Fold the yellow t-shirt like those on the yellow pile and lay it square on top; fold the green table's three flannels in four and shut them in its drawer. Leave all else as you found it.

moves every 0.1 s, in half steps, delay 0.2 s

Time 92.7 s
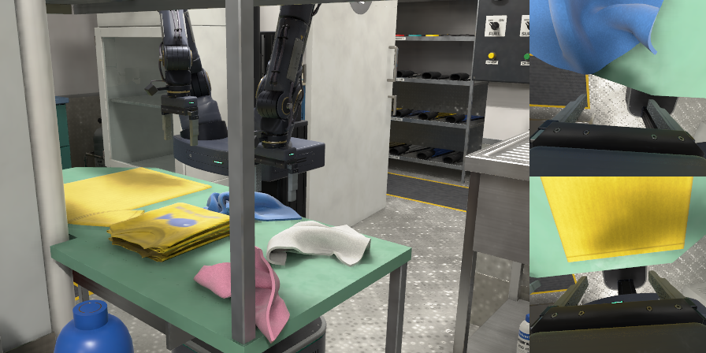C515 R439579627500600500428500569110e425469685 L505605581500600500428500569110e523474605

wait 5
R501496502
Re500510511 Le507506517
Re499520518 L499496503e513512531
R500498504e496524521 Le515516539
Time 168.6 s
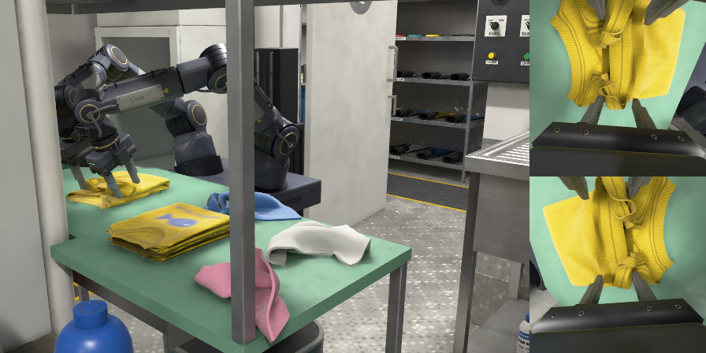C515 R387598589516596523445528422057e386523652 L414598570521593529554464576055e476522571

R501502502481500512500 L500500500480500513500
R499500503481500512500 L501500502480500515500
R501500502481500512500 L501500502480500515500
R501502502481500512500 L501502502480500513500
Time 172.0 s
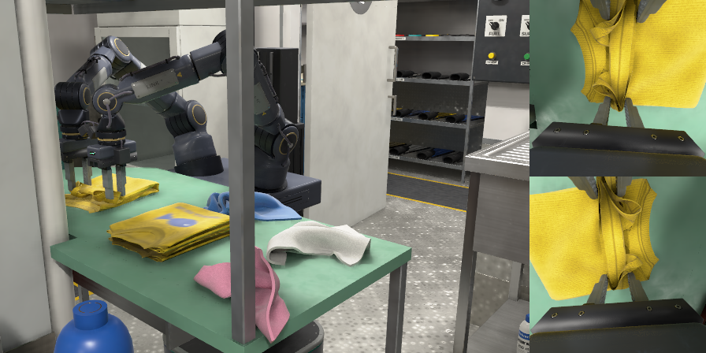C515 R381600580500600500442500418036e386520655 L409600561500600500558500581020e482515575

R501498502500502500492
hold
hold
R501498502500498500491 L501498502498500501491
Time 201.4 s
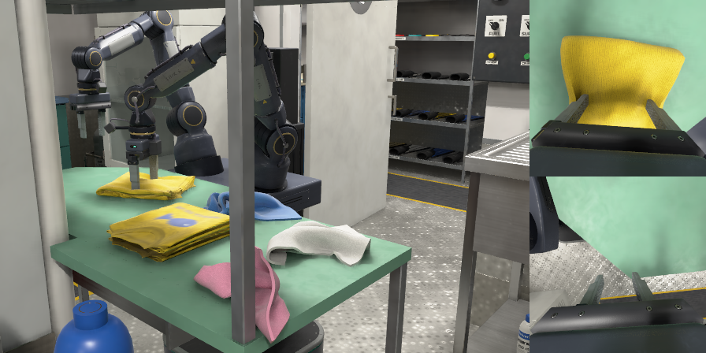C515 R367580656499600500430499428051e409495718 L421602595500600499514501599105e487502591

L525502516500466500500
L524500517500466500500
L526500517500464500500
L526500517500464500500
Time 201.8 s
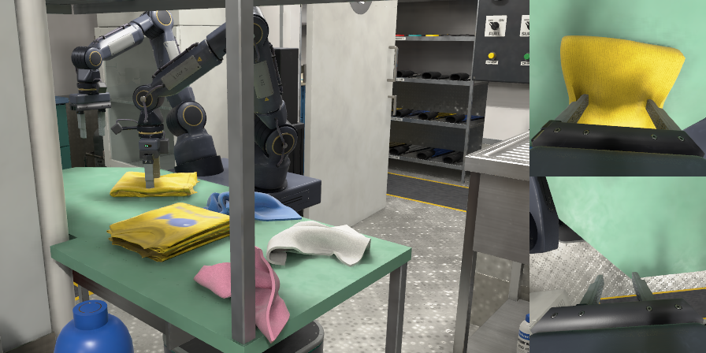C515 R367580656499600500430499428051e409495718 L425602599500600499488501599105e490499594

L525500519501464502500
L525502519503464500500
L528500519502466499500
L528500519500466500500
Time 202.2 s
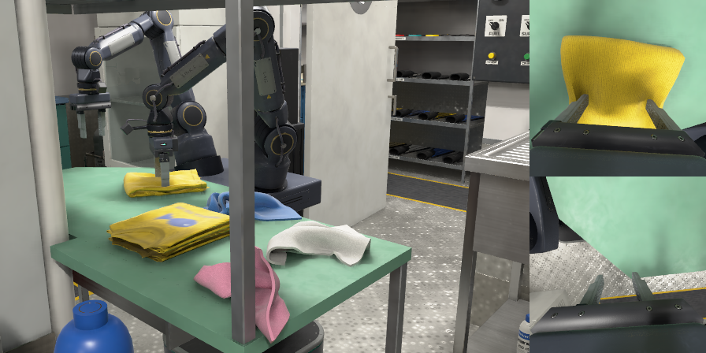C515 R367580656499600500430499428051e409495718 L431602603500600500461500592105e493497597

L525500519500466500500
L524502517500468500500
L522502515500470500500
L521500514502476499500
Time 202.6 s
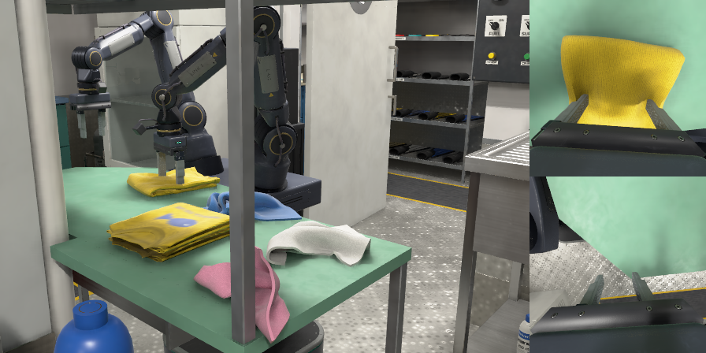C515 R367580656499600500430499428051e409495718 L435602606500600499441501581105e496496600

L517500512502480499500
L515500509500484500500
L509500505500490500500
hold
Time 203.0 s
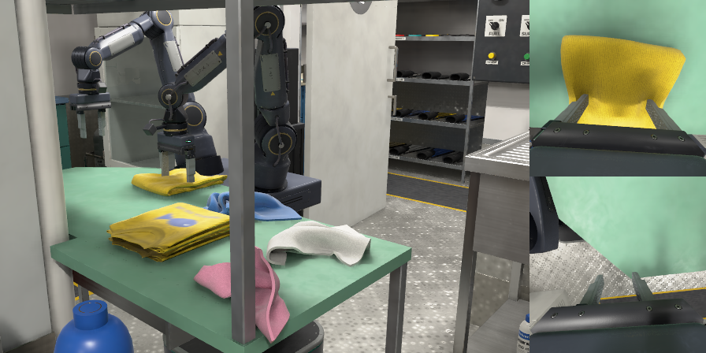C515 R367580656499600500430499428051e409495718 L439602609501600499427501569105e499495602

hold
hold
L501484502
L501466502500502500497
L501454494501510502500
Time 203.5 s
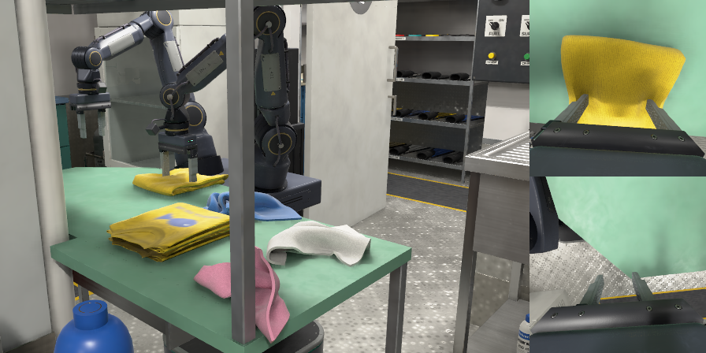C515 R367580656499600500430499428051e409495718 L440602609501600500425501567105e500494602

L499452488501518502494
L499460486500526500500
L499466483500528500500
L498466481500530500496
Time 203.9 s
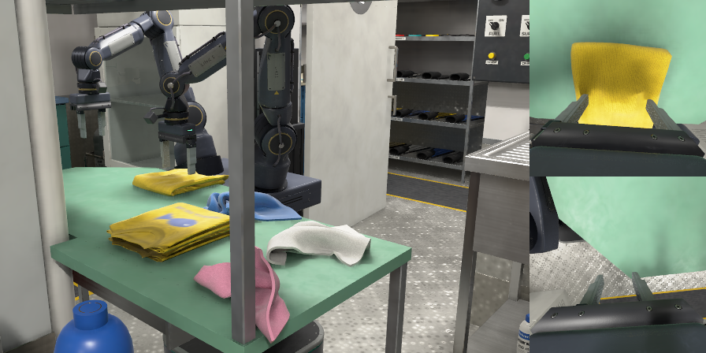C515 R367580656499600500430499428051e409495718 L440593607500600500432500574101e507494604

L499466483500530500493
L499468483500530500500
L499468483500528500500
L499474486500522500500
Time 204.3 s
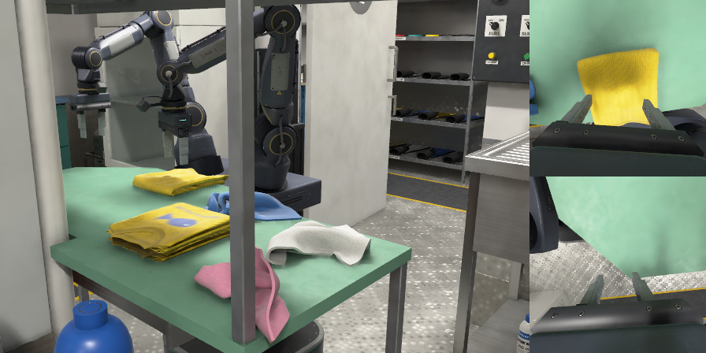C515 R367580656499600500430499428051e409495718 L439585603500600500451500587092e510494604

L500482490500516500500
hold
L500496500498502501497
L501498502498500501497
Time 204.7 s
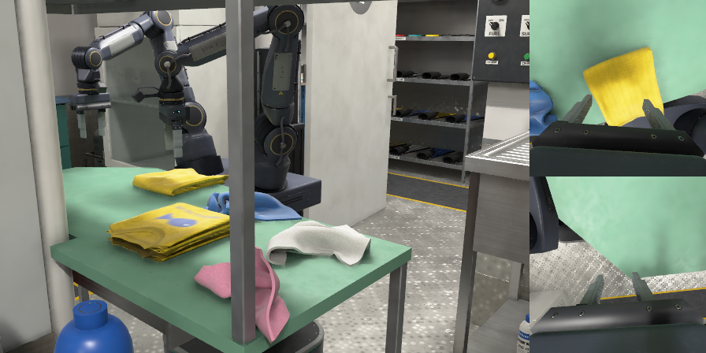C515 R367580656499600500430499428051e409495718 L438581600500600501465500594092e511494604

hold
hold
hold
hold
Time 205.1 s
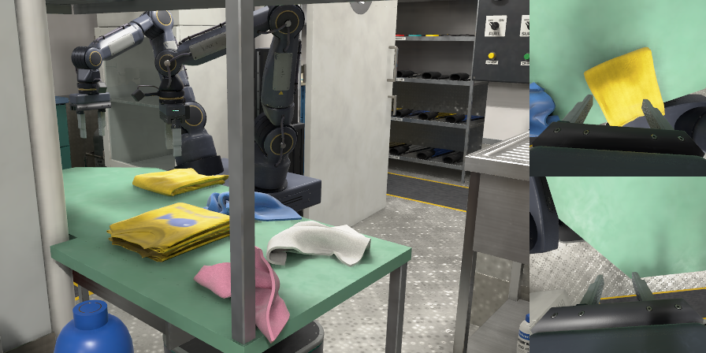C515 R367580656499600500430499428051e409495718 L438581600500600500465500594089e511494604

B497501500
B489503500
R504498502 B478505500
B467508500
B457511500
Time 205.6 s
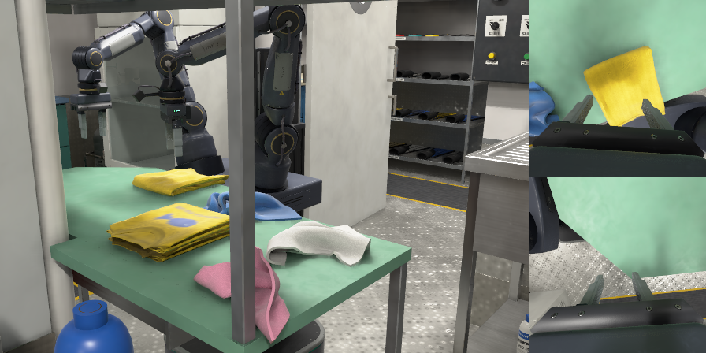C515 R369581657500600500430500428051e411495719 L439581601500600500465500594089e513494605

B449513500
B444514500
B439515500
B438516501
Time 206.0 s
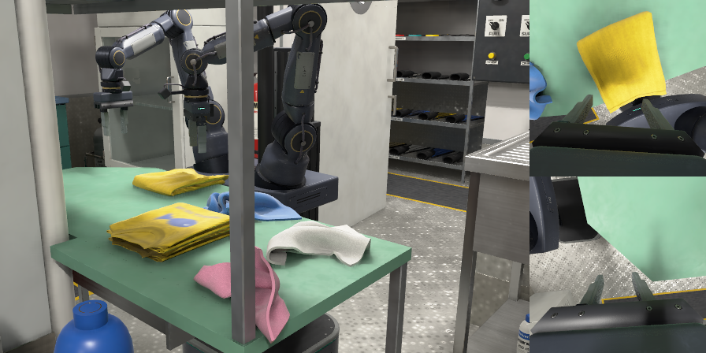C515 R385580667499600500430499428051e426495729 L456580611500600500465500594089e529494615

B438516501
B440515500
B447513500
B452512500
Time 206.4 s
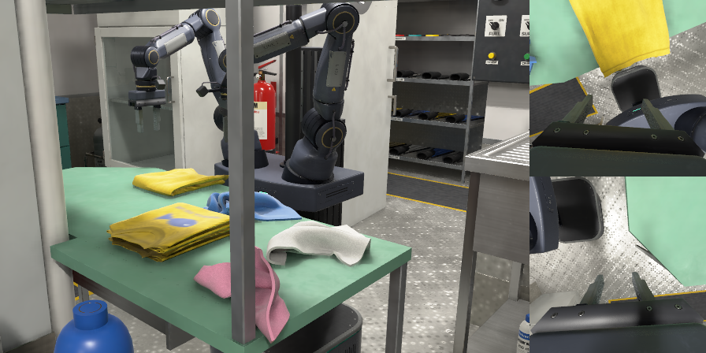C515 R412580684499600500431499428051e455495747 L483580628500600500464500593089e558494633

B462510500
B471508500
B484504500
hold
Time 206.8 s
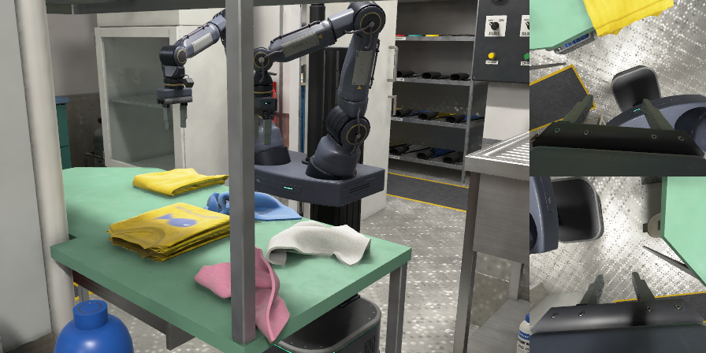C515 R428580694499600500431499428051e470495756 L499580638500600500465500593089e573494642

hold
hold
hold
hold
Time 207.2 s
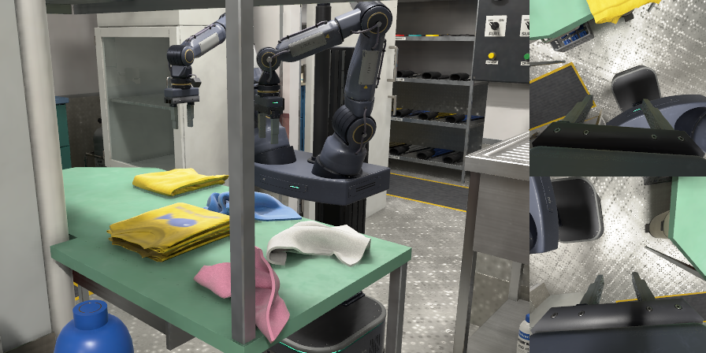C515 R430580695499600500431499428051e471495757 L501581640500600500465500593089e574494643

hold
R503500498497500502500 L500500500497504500500
R507502492495500504503 L500502497496506501500
R509502488494500505500 L499502496494510502500
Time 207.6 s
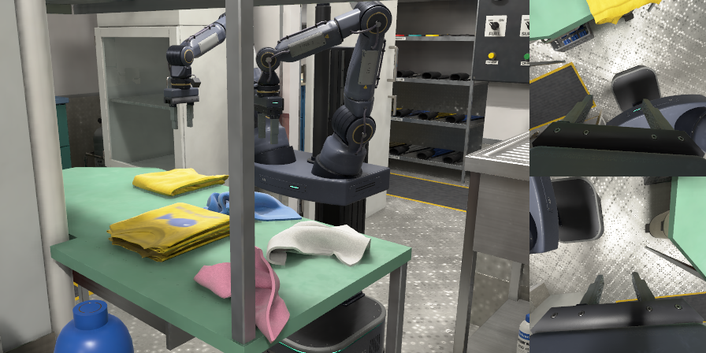C515 R430580695499600500431499428051e471495757 L501581640500600500465500593089e574494643

R509502485493498508504 L498502494491512502500
R509504483492498509500 L496502495488514501500
R510506480489500509505 L495504494488516501500
R511506479486500511500 L495504491487518503500
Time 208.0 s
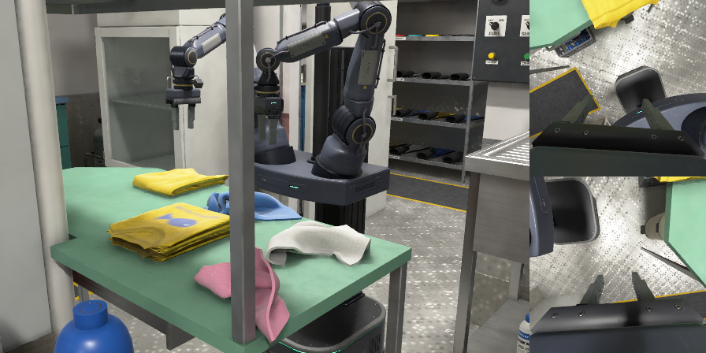C515 R431581693495600496431494428053e473495758 L500581638499600495471504596089e574494643

R513506474486500514504 L494506489485520504497
R513506472486498514500 L493506491484522505500
R514506469483498514503 L491506489482522504500
R515508468482500516500 L491506489481524502500
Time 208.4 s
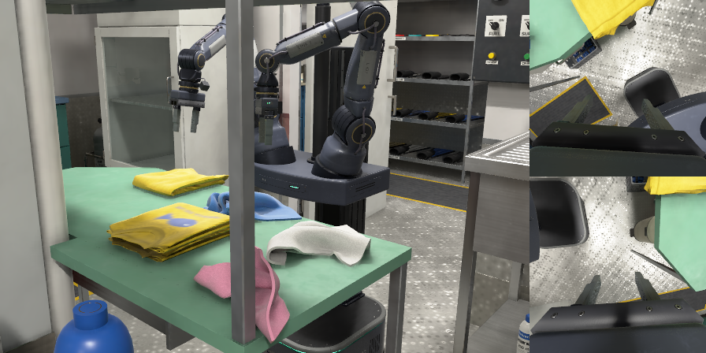C515 R434583687486598485433479429062e475494759 L499583636495599484486515598089e573494644

R517508466482500516504 L490506487480528503500
R515508468482498516500 L490506487481528505500
R517508466482498516504 L490504487481526505500
R517506466482498516500 L490504487480526503500
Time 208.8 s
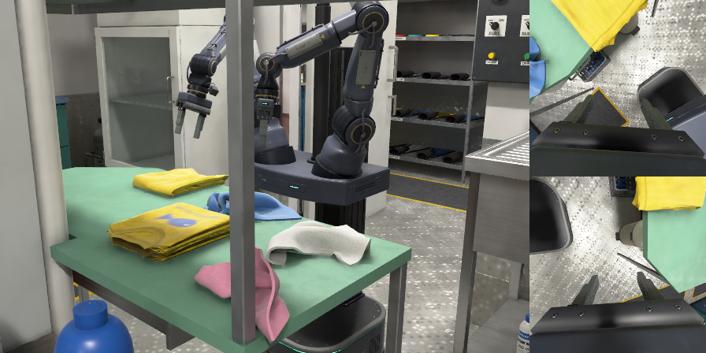C515 R436585680476594475436465432069e476494760 L496584634490596474502527596086e573493644

R517506466481498515504 L490506487480528503497
R517506466481500515500 L489506489480528503500
R515508468482500516503 L489506489481526505500
R515508468482498516500 L489506489481526505500
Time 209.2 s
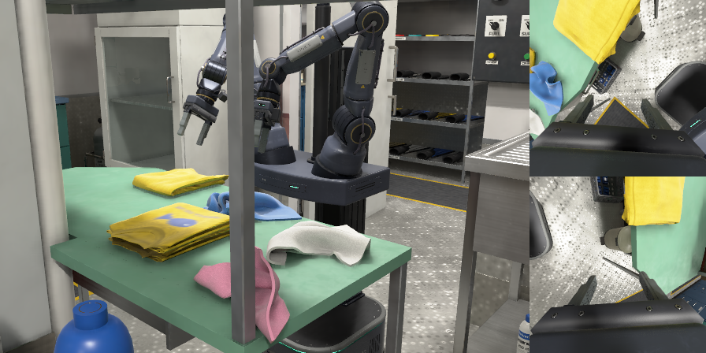C515 R439587673465586462442448437077e475494759 L494586631480591463521541589086e573493644

R515508470482500516500 L489504489481526505500
R513510472481500518500 L490504490480526503500
R510514474480500516500 L489504489480526503497
R509514475480500516500 L487506490480526503500
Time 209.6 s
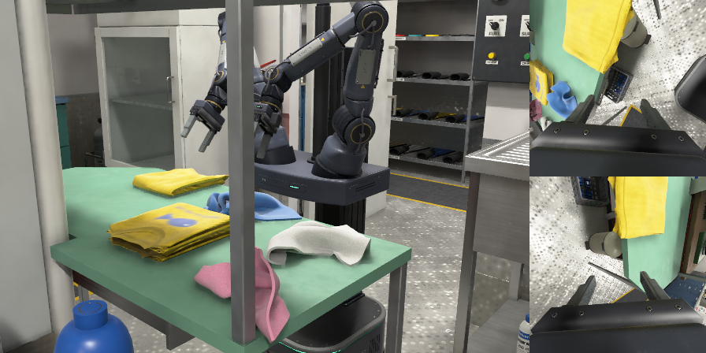C515 R442589666455575451450434444080e470495754 L491587628469584455536554576083e573493644

R509512475481500518500 L488508491481524505500
R510512474480500516500 L488512491477516510500
R511514476481500515500 L487516490475508517500
R510514477482500516500 L481520492475502520500
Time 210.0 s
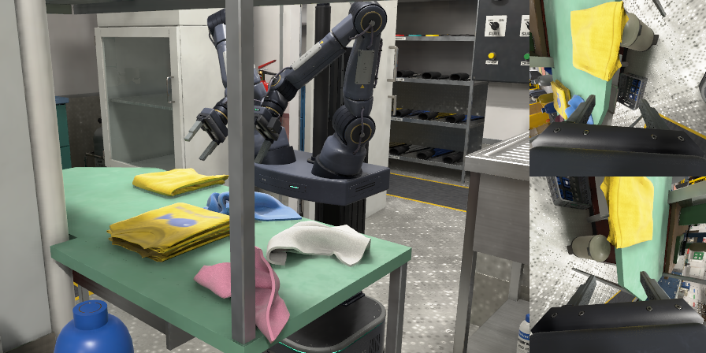C515 R444593659446559440461420456080e458498739 L487589625456574449548567556080e569493644

R510514477481500518500 L481520492475500523500
R510514477480500516500 L481518495475500523500
R510514477480500516500 L482518496476500524500
R511512479482500516500 L482518496476500524500
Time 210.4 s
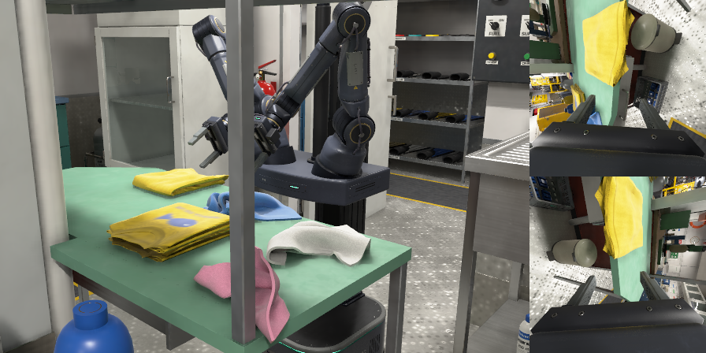C515 R446596654440543433471410468080e448507719 L484594623445556438537583541080e551496641

R511512481484500515500 L483518495476500521500
R509510483484500515500 L486516496478500520500
R508508484486500514500 L489512499481502518500
R509510485489500511500 L492512499481502515500
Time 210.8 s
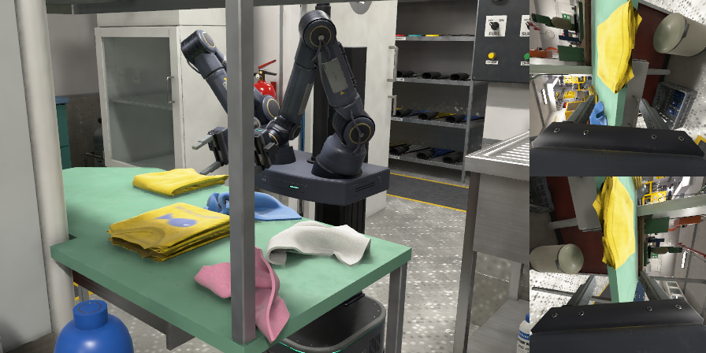C515 R448599649436527428481404480080e444520701 L479598622438534430523594526080e528506639

R507508489490502510500e512536450 L490510497483500514500
R507506489489500509500e520526454 L490510497487498513500
R507506489491500507500e522520460 L494510499489498511500
R505504493492500506500e519516470 L497506500491500507500e463532514
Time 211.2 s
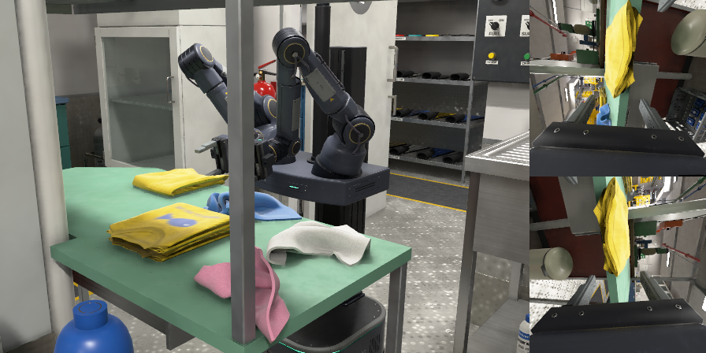C515 R449601646434517427489401488080e445527692 L477600622434519427513598514080e516515640

R505502496495500504500e518510478 L497504500492500506500
R504500499497500502500 L498502501495500504500e484512512
R503500500 Le493504508
hold
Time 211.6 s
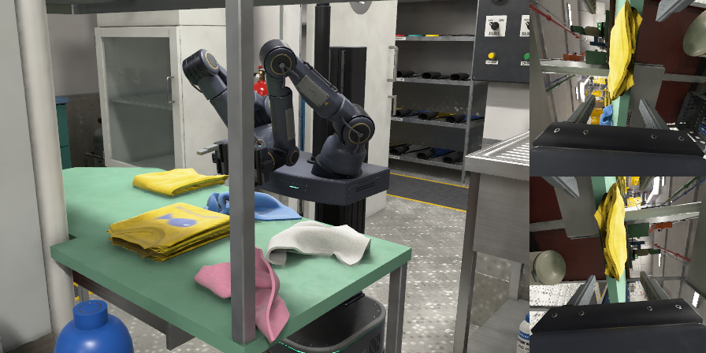C515 R451602644434509426494400494080e449530684 L476602621434509426506600507080e507523643

hold
R495504494e506498498 L497504492e498500504
R489508489e512494496 L490506487e496500511
R484508482e516490495 L484506482e496498514
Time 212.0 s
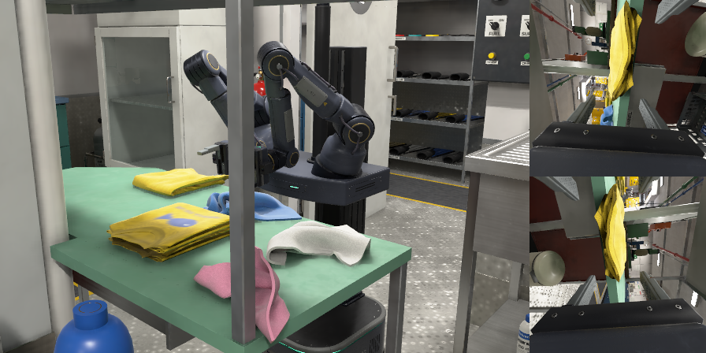C515 R450602644434509426494400494080e450530683 L476602621433509426506600507080e507523643

R481506479e522486495 L480506478e498500507
R479504476e525482496 L477504475
R479500476e526480497 L479500476
R481498479e523482500 L481498479
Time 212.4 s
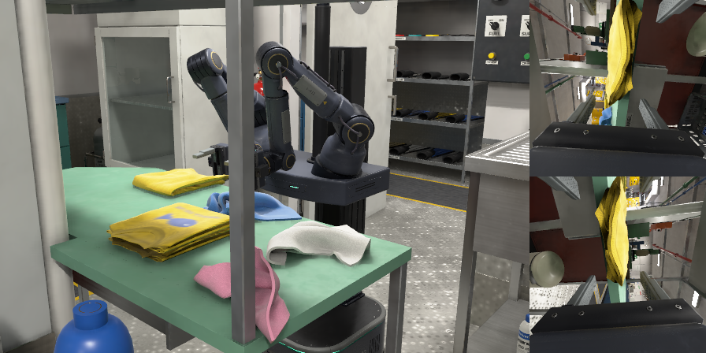C515 R446604639434508426494400494080e454528682 L471604617433509426506600506080e506523645

R486498486e516488500 L486498486
R494498492 L494498492
hold
R501500502
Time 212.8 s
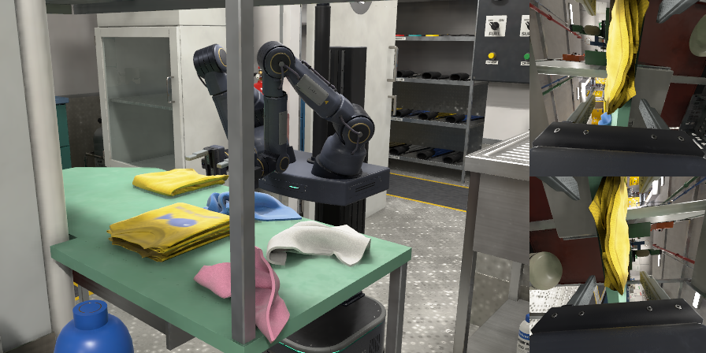C515 R442604635434508426494400494080e458525682 L467604613433509426506600507080e507522643

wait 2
R501498502
R501498502501500502481 L501498502500500500481
hold
R501496502
R501496502500500500470 L501498502500500500466
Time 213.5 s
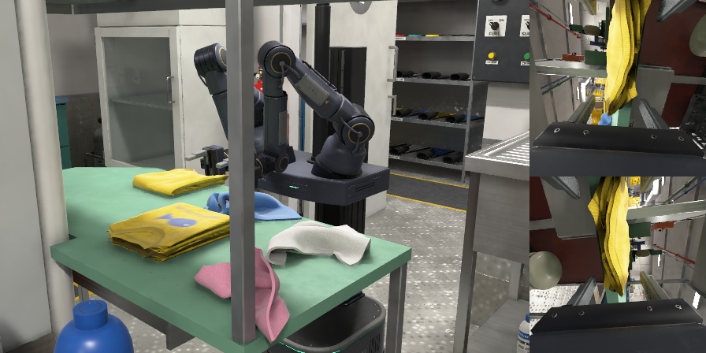C515 R442604635434509426494400493072e458525682 L467604612433509426506600507076e508522643

hold
hold
hold
R501500502499500498482 L501498502500500500482
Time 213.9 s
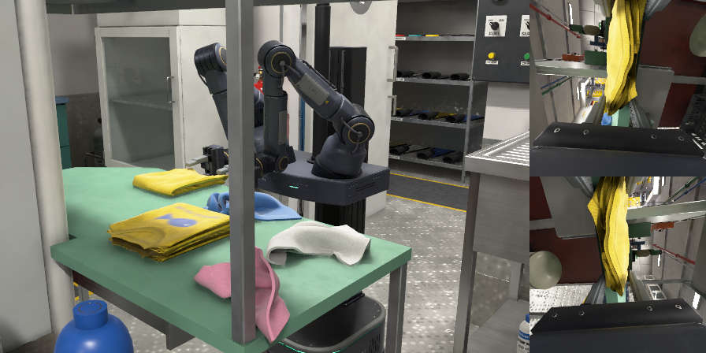C515 R442604635434509426494400493042e458524682 L467604612433509426506600507042e508522643

hold
hold
R503498500
R503498500501500502490 L503500500498500501490
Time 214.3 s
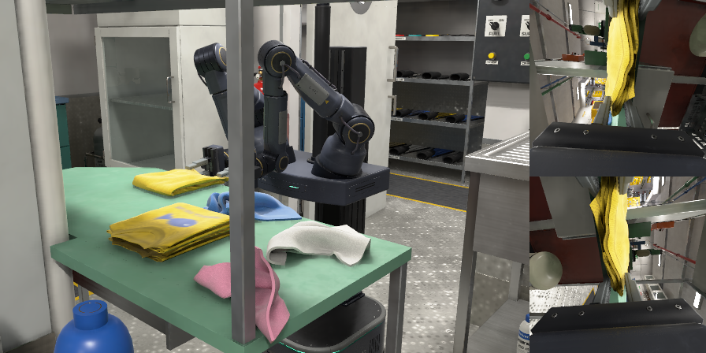C515 R442604635434509426494400494024e458524682 L467604612433509426506600507024e508521643

R501498502501500502490 L503500500498500501490
R500498500500500500493 L500498500500500500493
R501498502500500500493 L501498502500500500493
L501498502
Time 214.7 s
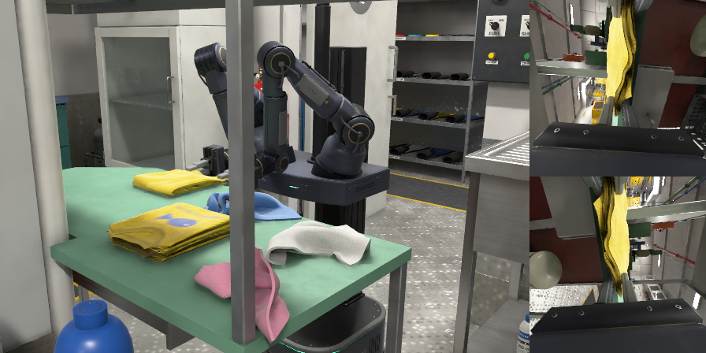C515 R442604635434509426494400493008e458524682 L467604612433508426506600506008e507522643

hold
hold
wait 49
R501492502 L501492502502500499500
R501484502500500497500 L501484502503500498500
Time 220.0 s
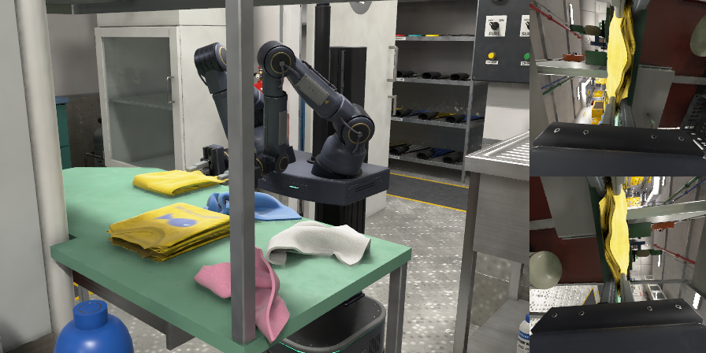C515 R442604635434509426494400493007e458524682 L467604612433508426506600506008e508522643

R501476502502500496500 L501476502503500498500
R500470500503500498500 L501470502503500498500
R502464499505500496500 L502464503505500496500
R501458502506500495500 L502458503506500495500
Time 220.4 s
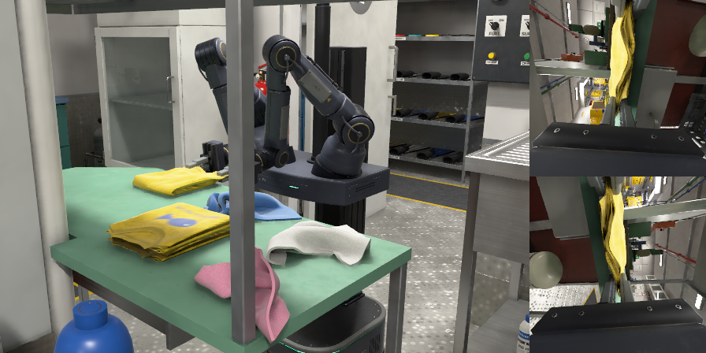C515 R442600635434511426492401492007e458519688 L467599612434512426508599509008e513516644

R502452503506500495500 L501452502506500495500
R501446502506500495500 L501448502508500494500
R501444502508500494500 L502446503508500494500
R502442503507500492500 L504442505507500492500
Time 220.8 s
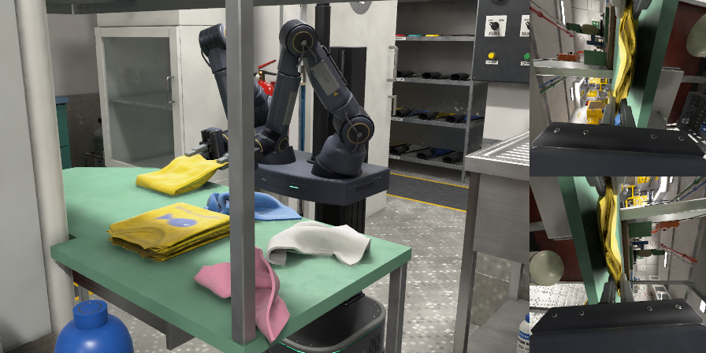C515 R442590635434518427488402487007e461507701 L467590612434518427512598514008e527505645

R502444503507500492500 L502444503508500491500
R502446503508500494500 L502446503509500493500
R504446502509500493500 L502446503508500494500
R505446503509500493500 L502446503508500494500
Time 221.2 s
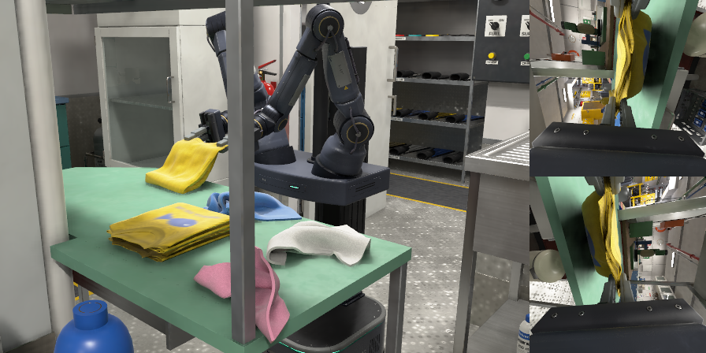C515 R442579636435524428483403482007e464500715 L468579613436526428517597519008e542497646

R504446505508500494500 L505446503508500494500
R505446506508500494500 L508444507508500494500
R509446511505500493500 L510446510506500495500
R514446514505500493500 L511448514506500495500
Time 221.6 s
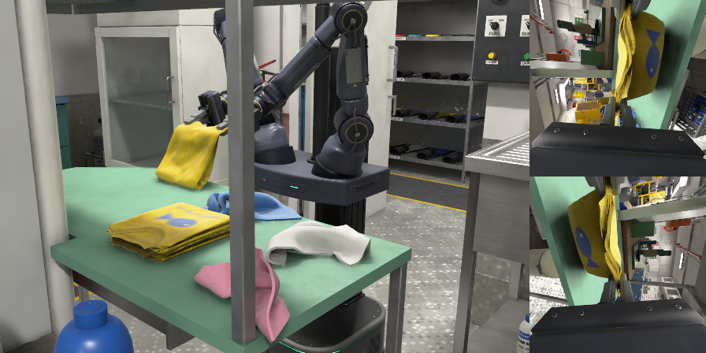C515 R443566636437534430477406475007e470494735 L469566614437534430523594526007e562492648

R515446516506500495500 L515448516506500495500
R515448516506500495500 L516448518506500495500
R515450516505500496500 L517448515505500493500
R515450516505502496500 L514450514503500495500
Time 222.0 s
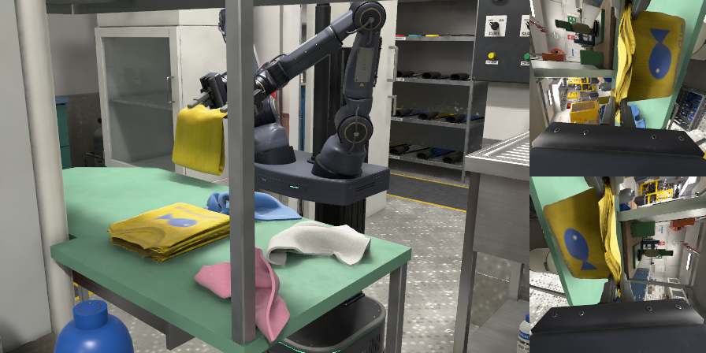C515 R446554639439539431473408471007e473493747 L471555617439540432526592530007e575492649

R515454516505500496500 L512454516505500496500
R514458514505500496500 L514458514505500496500
R510466513505500496500 L513464513503500498500
R509470508503500498500 L510470510503500498500
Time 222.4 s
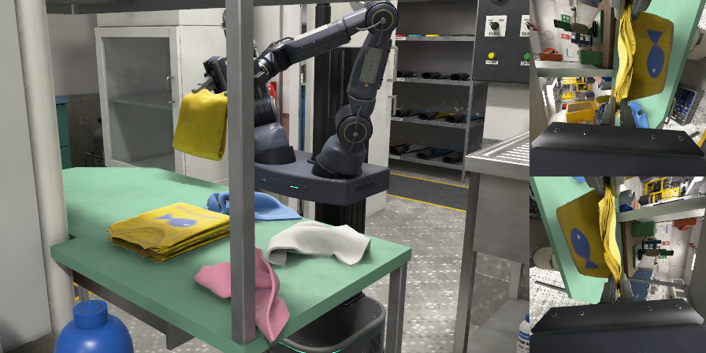C515 R449545643440544433471410468007e474494755 L474545620440545434530589533007e583493650

R508476507503500498500 L506478508
R507482505 L505482506502500499500
R504490505
hold
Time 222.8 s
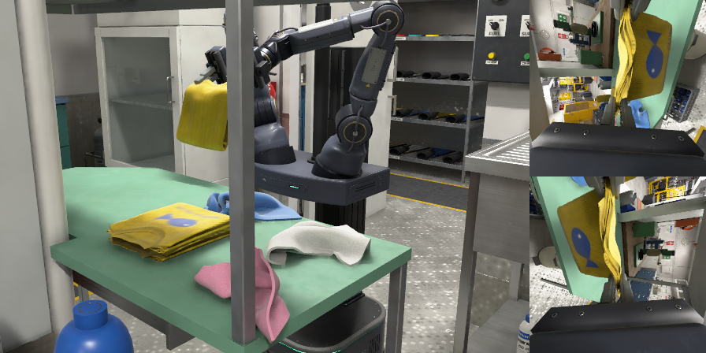C515 R451539644441546434469411466007e475494758 L476539622441547435531588535007e586493650

hold
hold
L503498500
hold
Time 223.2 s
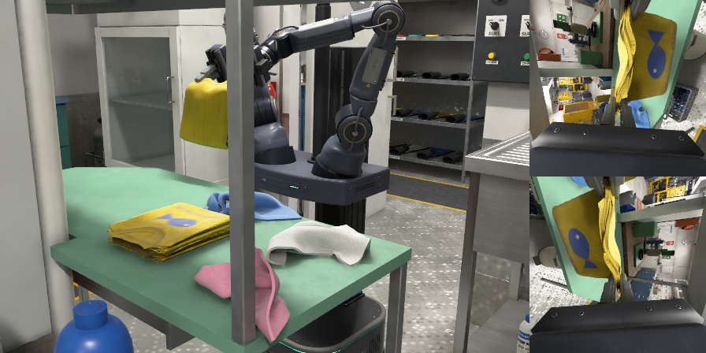C515 R451539644441546434469411466007e475494758 L476539622441547435531588535007e586493650

hold
hold
hold
hold
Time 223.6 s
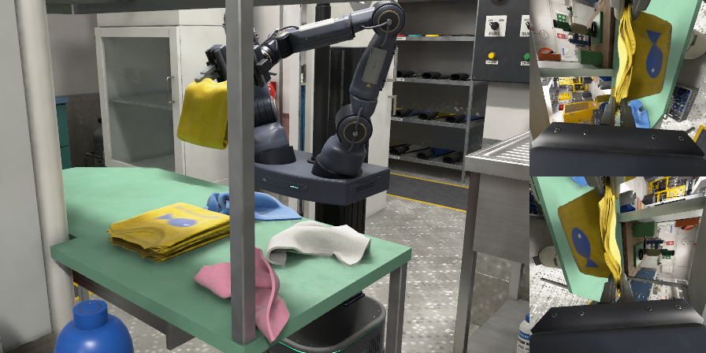C515 R451539644441546434469411466007e475494758 L476539622441547435531588535007e586494650

hold
hold
hold
hold
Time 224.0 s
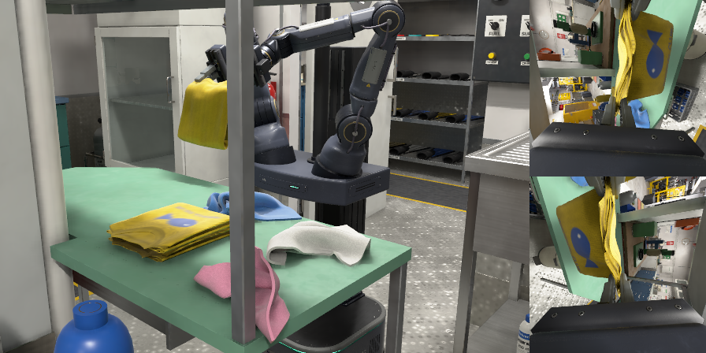C515 R451539644441546434469411466007e475494758 L476539622441547435531588535007e586494650

B501501500
B504505500
B509511500
B516518500
